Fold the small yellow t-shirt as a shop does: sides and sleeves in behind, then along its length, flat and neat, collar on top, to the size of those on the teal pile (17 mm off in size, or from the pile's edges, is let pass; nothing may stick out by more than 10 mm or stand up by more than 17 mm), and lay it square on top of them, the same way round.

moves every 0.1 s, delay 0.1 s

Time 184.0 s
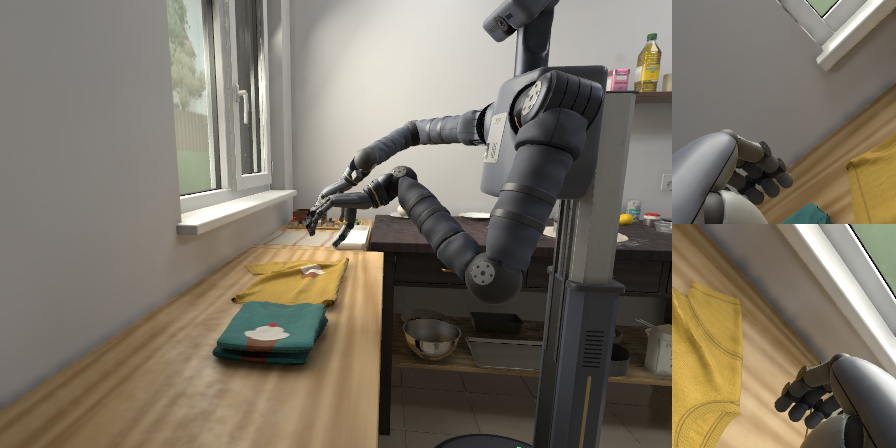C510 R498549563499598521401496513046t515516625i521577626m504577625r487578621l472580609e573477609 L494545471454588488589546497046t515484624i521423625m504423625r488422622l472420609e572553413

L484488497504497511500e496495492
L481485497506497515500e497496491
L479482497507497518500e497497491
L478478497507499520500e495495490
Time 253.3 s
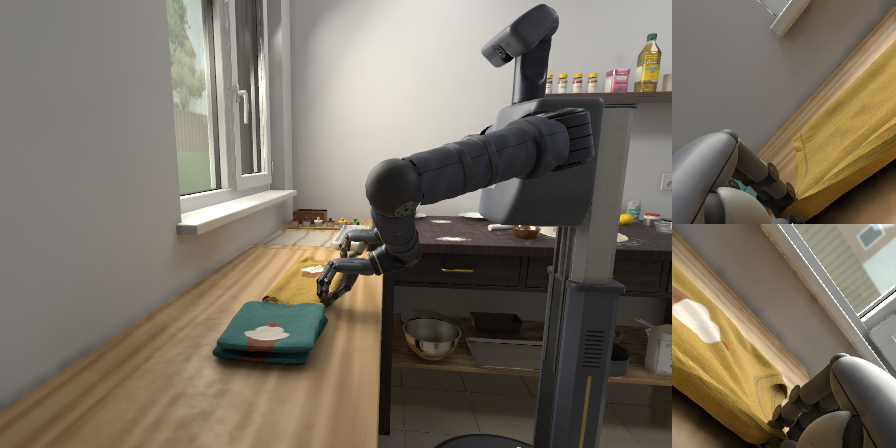C510 R509583560456585528414451513001t515540623i521557626m503556625r486560623l470560611e575511608 L496583468449585486586550488003t515462623i521445626m506444625r487441623l470439611e525512405

Rt500471501i500519499m501525499l502518499 Lt500526500i500477499m498480499r501485499l502481498
Rt500483501i500514500m501513499r501509499l501509499 Lt500515500i500486499m499485500r501490499l501490498
Rt500489500i500507499m501505499l501505499 L501502500t500511500i500495500m499493500r500493499l501496499
Rt500491501i500503500 Lt500509500i500499500m500497500
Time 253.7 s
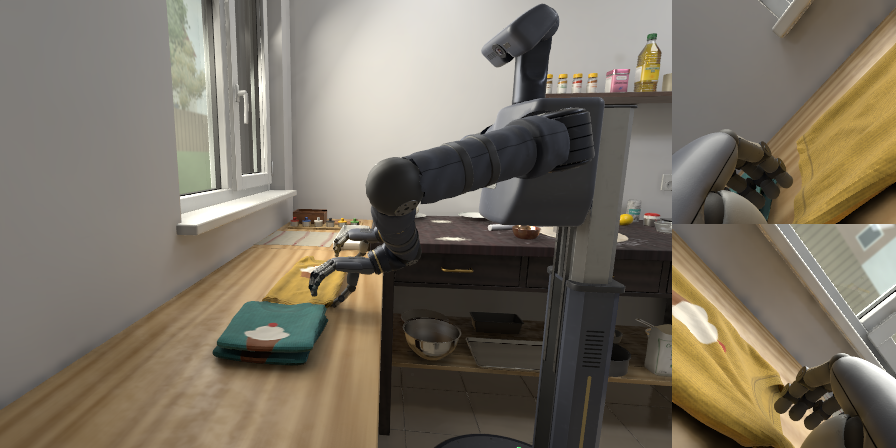C510 R509582560455585528414451513044t515520624i521578625m504579625r487579622l471580610e575510608 L495582468449585486586550488043t515480624i521421625m504422625r488424622l472420609e525512405

Rt500490501 Lt500510501
R500503500500500500500t500490501 Lt501511501
Rt501489500 Lt501511501
R501503501 L501502500500501500500t501512501
R501502501t501488501 Lt501512501
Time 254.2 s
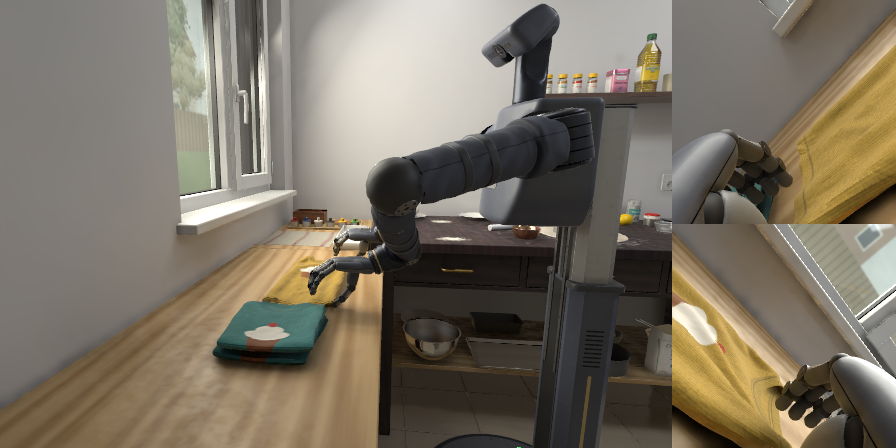C510 R509582560455585528414450513045t515518623i521579625m504578625r487579622l472581609e575510608 L495582468448585487586550488045t515482624i521422625m504421625r487421621l473419609e525512405

L501502500t501512501
R501502500t501488501 Lt501512500
R501502500 L502502500
Lt501512500
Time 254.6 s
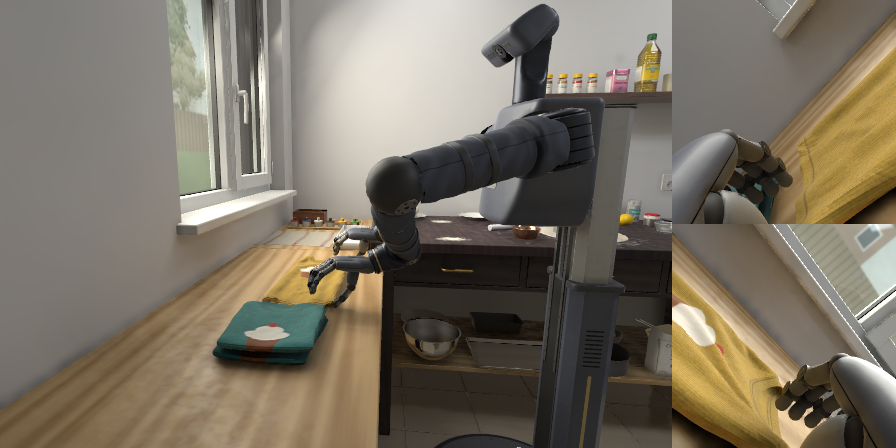C510 R509582560455585528414450513048t515516624i521579625m504578625r487579622l472581609e575510608 L495582468448585487585550487048t515485624i521422625m504421625r487421621l473419609e525511404

hold
Lt502510501
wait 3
Lt502509500
hold
R502503500
L502503499
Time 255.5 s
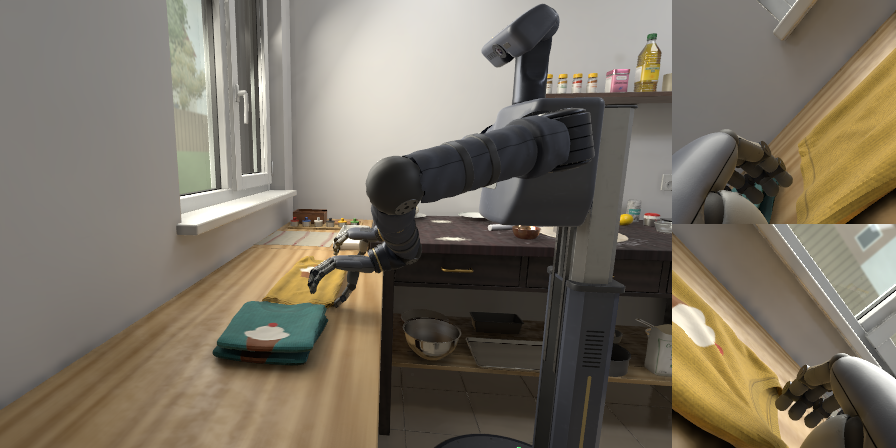C510 R509581560455585528414450513049t515515624i521579625m504578625r487579622l472581609e575510608 L495581468448585487585550487049t515486624i521422625m504421625r487421621l473419609e525511404

R503502500 L503503499
R505501500 L505502499t502508500
R507500500500500499500 L507500500500500499500
R508499501t500494500 L508499499
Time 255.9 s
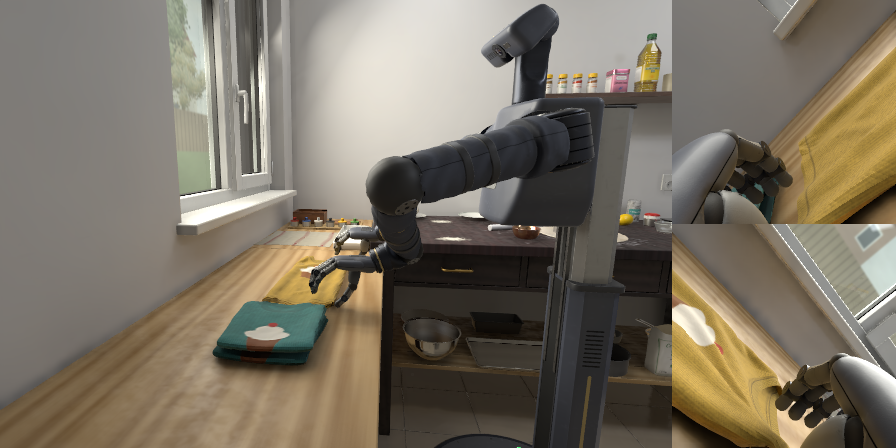C510 R511581560455585528414451513052t515512625i521579625m504578625r487579622l472581609e576510609 L497581468449585487586550487051t516488624i521422625m504421625r487421621l473419609e525511404

R508496501500500498500 L508496499500500498500
R507493500499500497500t500498500 L508493499499500497500t500503500
R505490499499500497500t500504500 L505490500499500496500t499497500
R502488500500500496500t500507500 L502488500500500496500t498493500e498487498
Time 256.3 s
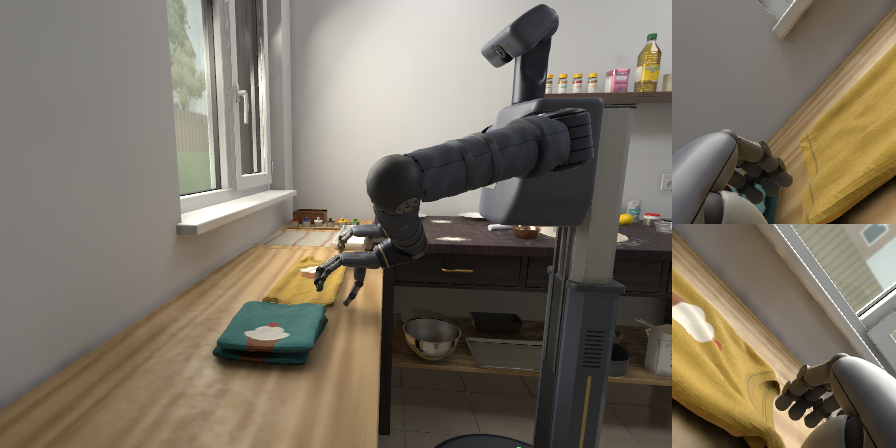C510 R514579560459587527412454513055t515508625i521579625m504578625r487579622l472581609e579508611 L500579468452587486588546487055t517492624i521422625m504421625r487421621l473419609e525510402

R500486500500500495500e501486504 L500486501500500495500t498493500
R498483501499500493500t500504500e502483504 L500484501499500493500
R498482500499500492500e503484504 L499482501498500492500t500498500
R498481500499500491500e504483505 L498480502499500491500
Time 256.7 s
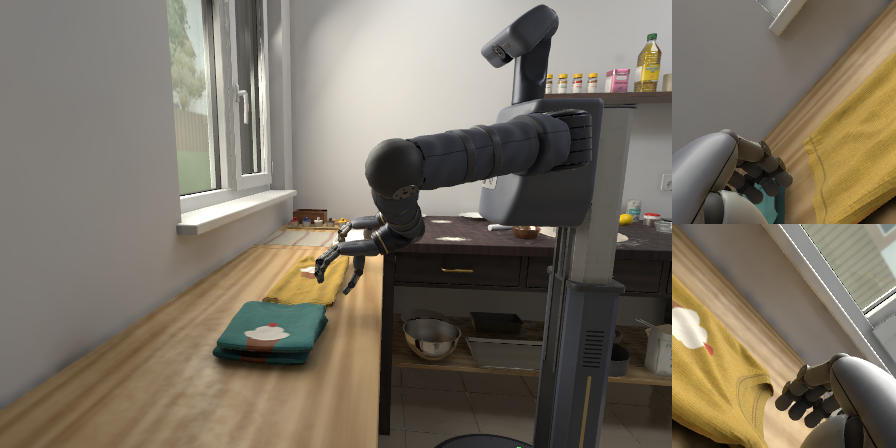C510 R514572561467591526408463514049t515515625i521579625m504578625r487579622l472581609e580502612 L500572468461591485592537486049t515486625i521422625m504421625r487421621l473419609e525502401

R498481500498500490500e503483503 L497481503499500491500
R497482500498500490500e501484501 L497482503499500490500
R495484499499500490500e498484500 L496484504498500489500e501490498
R492484499499500489500e497490499 L494484504498499489500e500485499
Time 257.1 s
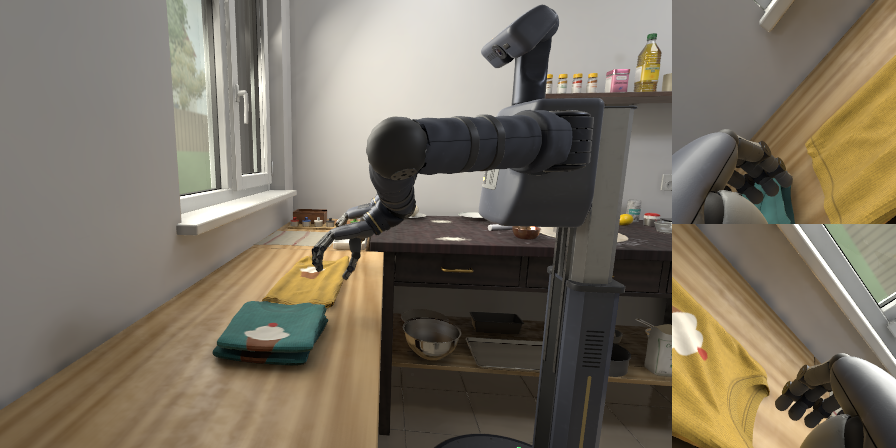C510 R513564560481595524404477514049t516515625i521579625m504578625r487579622l472581609e580495613 L499564469475595483596523486049t515485624i521422625m504421625r487421621l473419609e525496398

R489484498498500488500e493484496 L491485504498499489500e499488501
R487485498498499488500e489480493 L489484506498500488500e499483502
R485486497499499487500 L487486506499500487500
R483486496498500486500 L485485507499500487500
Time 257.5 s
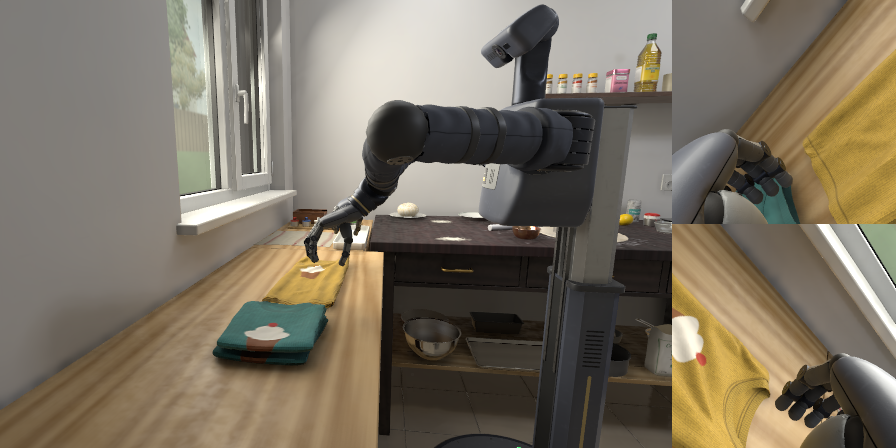C510 R508558559499598522401496514049t516515625i521579625m504578625r487579622l472581609e576488611 L496558471492598480599505486049t515485624i521422625m504421625r487421621l473419609e525489399

R482487496498500487500 L485487507498500487500
R482489496498500488500 L486488507498499488500
R486492497498500489500 L488491506499499489500
R488493497499499492500 L490493505499500491500
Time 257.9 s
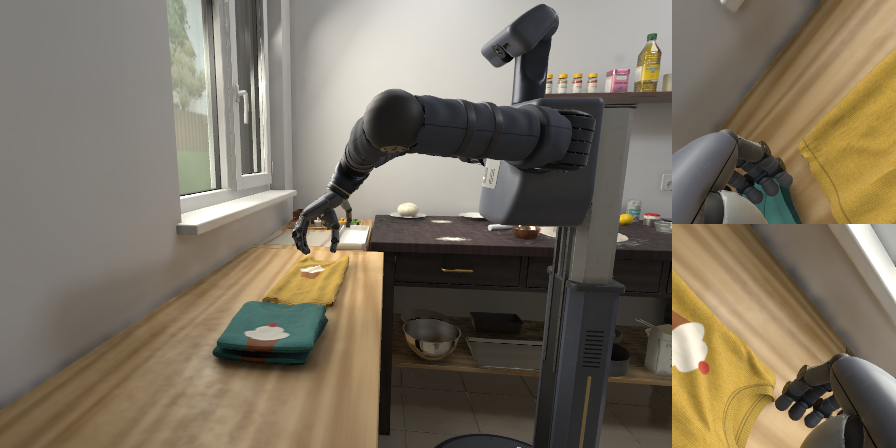C510 R502553558517597518402515514049t516515625i521579625m504578625r487579622l472581609e569483606 L490553474511597478598486487049t515485624i521422625m504421625r487421621l473419609e524486403

R491495498499499494500 L493495504499500494500
R495497498499500496500 L496497502499500496500
R498498499 L498498501500500498500
R499499500
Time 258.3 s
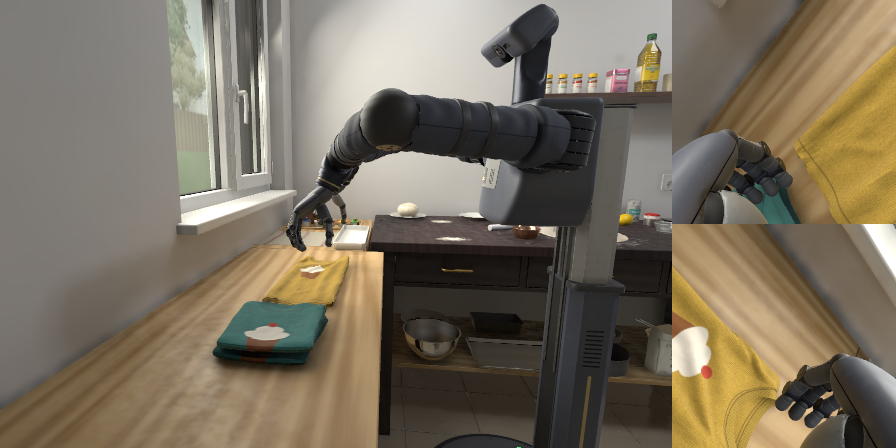C510 R499552557523596518403521513049t516515625i521579625m504578625r487579622l472581609e566483604 L488551475518596476597479487049t515485624i521422625m504421625r487421621l473419609e523485406

R500500500500500500500
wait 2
Lt503498500i500497500
Lt527484499i501484499m500491502r500496501
L500500500t548463487i503463493m500467501r499484500l497493498
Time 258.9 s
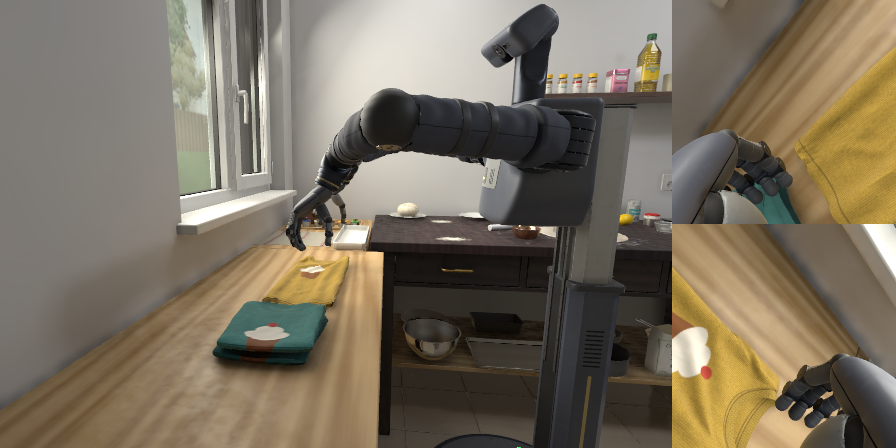C510 R499552557523596518403521513049t516515625i521579625m504578625r487579622l472581609e566483604 L488551475517596477597479487048t517484625i521420625m504421625r487421621l473419609e523485405

Lt549443470i505447479m500445491r498462496l493479493
Lt523434457i504457477m500446482r496450485l491472488
Lt494445462i502478484m501465482r497459481l492472484
Lt484468477i501491492m501484489r498478485l495482487
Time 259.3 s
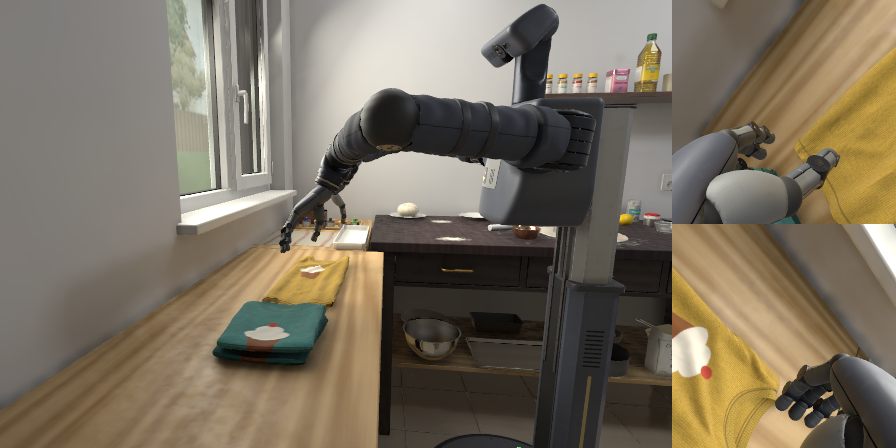C510 R499552557523596518403521513049t516515625i521579625m504578625r487579622l472581609e566483604 L488551475517596477597479487040t574418589i526365605m504361615r484375614l465395600e523485405

Lt491489492i501494493m500491491r499490491l497491492
Lt493496498i501495495m500493493r499494494l498494494
Rt503502500i500503500m499501500 Lr500495496l499495495
Rt526516499i501516499m499510502r500503500 Lr500497497
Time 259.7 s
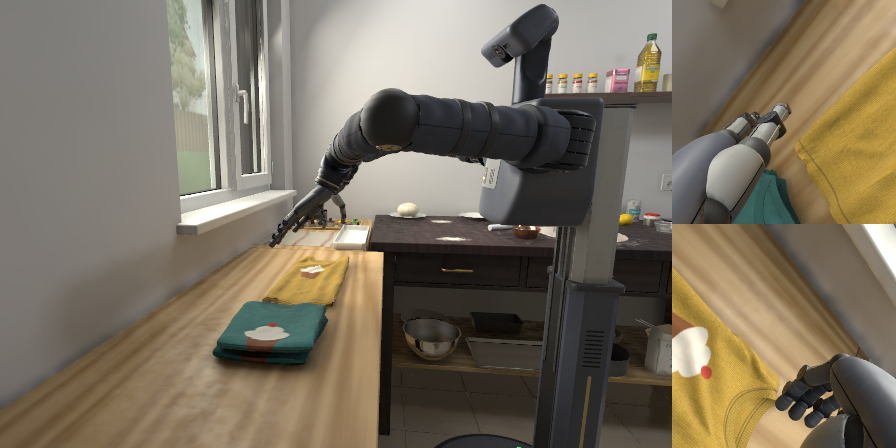C510 R499552557523596518403521513049t516515625i521579625m504578625r487579622l472581609e566483604 L488551476517596477597479487030t558397574i527357597m504347603r482358600l461379588e523485405

Rt548537487i503536493m499533501r499516501l498507499 Lr500498498l500499498
Rt549557470i505553479m500555491r498537496l493521493
Rt523566457i504543477m501554482r496553482l491528487
Rt493555461i502522484m501535482r496547475l491530481 Ll500501501
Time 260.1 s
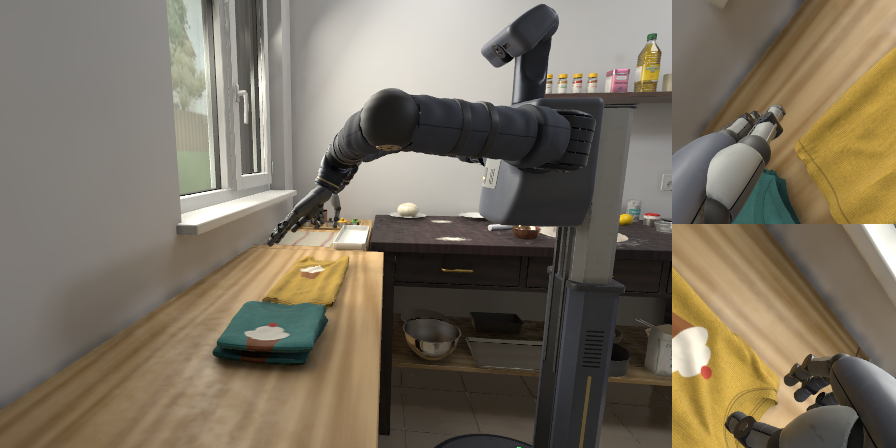C510 R499552557523596517403521513050t570560606i525626613m503624623r486607621l468595606e566483604 L488551476517596477597479487030t555396574i527356597m504346602r482356598l461379588e523485405

Ri501507493m501514490l494521484 Ll500501501
Rt488512493i501506493m500510490r499511490 Ll499498497
Rt494504499l499505495 Ll499496495
R501500500e502503501 L501501500l499496495
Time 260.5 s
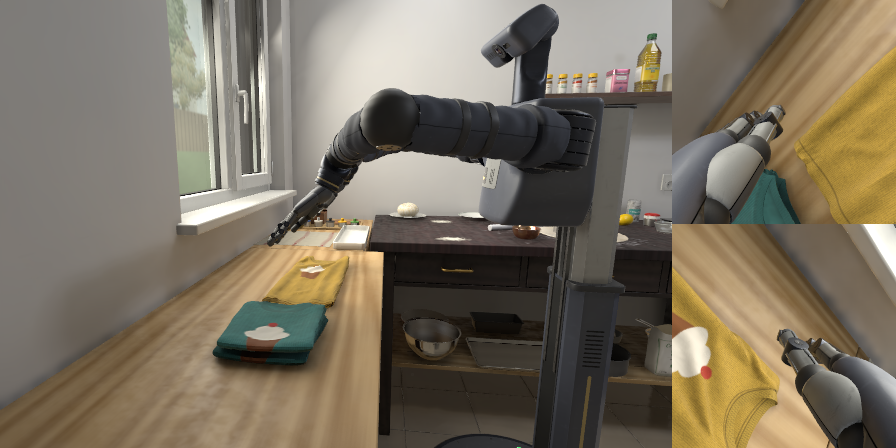C510 R499552557523596517403521513028t558602575i527641599m504650606r482645598l460621587e566483604 L488551476517596477597479487030t555396574i527356597m504346602r482355598l461381590e523485405

R503501500500500501500t498501499m500502498e504505503 L503502500501500501500
R507504500499500504500t499501499 L507504499502500503500
R511506499498501507500 L511505498503499506500
R516512499498501509500 L517511498505499509500
